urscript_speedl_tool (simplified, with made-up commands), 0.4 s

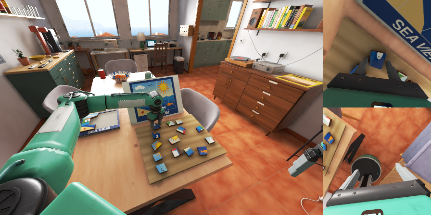R 414 323 130, 0 100 0, 91 0 -41, 110. L -36 544 556, 0 100 0, 68 0 73, 55. Base. Camera 576, 0 58 81, 100 0 0

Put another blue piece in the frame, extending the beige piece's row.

right: speedl(in_tool([0.000, 0.000, 0.000, 0.00, 0.00, 0.00]), a=5)
right: rq_move(0)
left: speedl(in_tool([0.000, 0.000, 0.007, 0.00, 0.00, 0.00]), a=5)
left: rq_move(128)
set_base([0.000, 0.000, 0.000])
